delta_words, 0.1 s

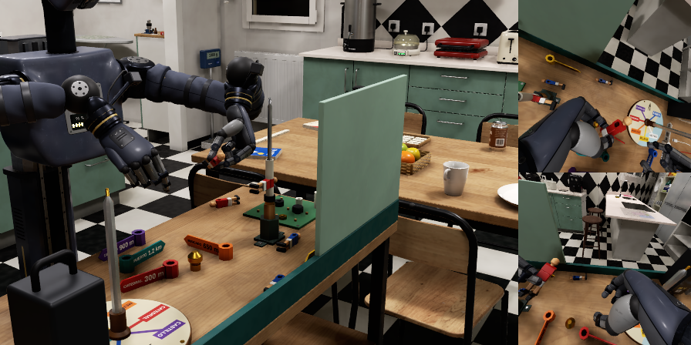R -196 375 1120, 33 88 33, 63 6 -78, 16, tips 15 25 124, 15 69 125, 7 43 74, -10 40 66, -22 39 60. L -88 359 1214, -64 47 -60, -67 -73 14, 2, tips 15 -34 124, 16 -57 126, 7 -44 63, -10 -42 56, -22 -41 51. Base. Camera 600, 0 30 95, 100 0 0

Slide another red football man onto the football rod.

R right 6 up 46 away 27 tipaway 9 cw 10 tipright 1t500500500i500500500m499500500r500500500l500500500 L left 6 up 21 away 19 tipnear 10 ccw 1 tipleft 12 close 2t501488497i502512496m500499499r500499499l500499499 B500500500
